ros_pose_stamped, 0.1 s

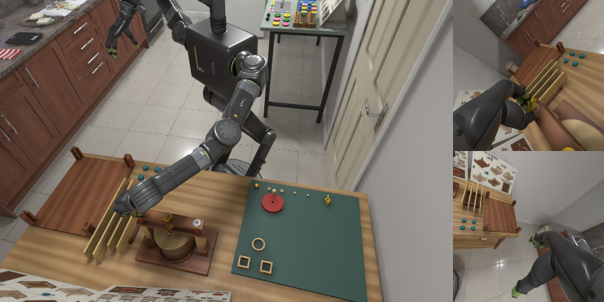R 273 -318 437, 0 0 -100, 100 0 0, 96, tips 15 -12 123, 21 106 124, 4 106 125, -13 107 122, -28 104 102. L 627 298 238, 1 -2 -100, -34 94 -2, 8, tips 19 -34 124, 24 -64 127, 6 -50 123, -10 -43 56, -22 -42 50. Base. Camera 696 861 1042, -42 -52 -74, -74 67 -4
right_pose: {position: {x: 0.2731, y: -0.3179, z: 0.4366}, orientation: {x: -0.707, y: -0.707, z: 0.000, w: 0.001}}
right_gripper: {position: 0.0960}
right_thumb: {thumb_x: 0.0149, thumb_y: -0.0120, thumb_z: 0.1231}
right_index: {index_x: 0.0211, index_y: 0.1056, index_z: 0.1242}
right_middle: {middle_x: 0.0040, middle_y: 0.1063, middle_z: 0.1253}
right_ring: {ring_x: -0.0125, ring_y: 0.1067, ring_z: 0.1216}
right_little: {little_x: -0.0282, little_y: 0.1044, little_z: 0.1022}
left_pose: {position: {x: 0.6266, y: 0.2978, z: 0.2379}, orientation: {x: -0.172, y: 0.985, z: -0.008, w: 0.003}}
left_gripper: {position: 0.0080}
left_thumb: {thumb_x: 0.0191, thumb_y: -0.0344, thumb_z: 0.1241}
left_index: {index_x: 0.0236, index_y: -0.0642, index_z: 0.1274}
left_middle: {middle_x: 0.0057, middle_y: -0.0505, middle_z: 0.1230}
left_ring: {ring_x: -0.0099, ring_y: -0.0432, ring_z: 0.0557}
left_little: {little_x: -0.0221, little_y: -0.0423, little_z: 0.0504}
base: {forward: 0.0000, left: 0.0000, turn_left: 0.000}

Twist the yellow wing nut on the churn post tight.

right_pose: {position: {x: 0.2732, y: -0.3179, z: 0.4366}, orientation: {x: -0.707, y: -0.707, z: 0.000, w: 0.002}}
left_pose: {position: {x: 0.6261, y: 0.2980, z: 0.2374}, orientation: {x: -0.171, y: 0.985, z: -0.006, w: 0.003}}
left_gripper: {position: 0.0102}
left_thumb: {thumb_x: 0.0181, thumb_y: -0.0334, thumb_z: 0.1240}
left_index: {index_x: 0.0236, index_y: -0.0662, index_z: 0.1274}
left_middle: {middle_x: 0.0057, middle_y: -0.0535, middle_z: 0.1230}
left_ring: {ring_x: -0.0100, ring_y: -0.0425, ring_z: 0.0560}
left_little: {little_x: -0.0216, little_y: -0.0418, little_z: 0.0508}
base: {forward: -0.0001, left: 0.0001, turn_left: 0.000}
